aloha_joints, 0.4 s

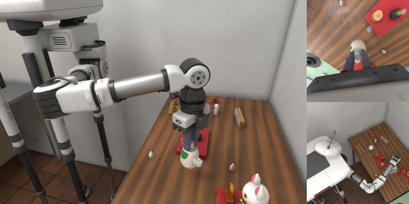R joints 83 95 -81 101 -84 98 -126, 670 -269 137, 0 -1 -100, 57 82 0, 21. Torso joints 642. Base. Camera 677 -744 531, -21 86 -47, 98 21 -4
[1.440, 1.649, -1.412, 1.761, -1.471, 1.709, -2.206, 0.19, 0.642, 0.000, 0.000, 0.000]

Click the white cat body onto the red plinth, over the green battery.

[1.294, 1.733, -1.384, 1.866, -1.371, 1.693, -1.443, 0.07, 0.642, 0.000, 0.000, 0.000]
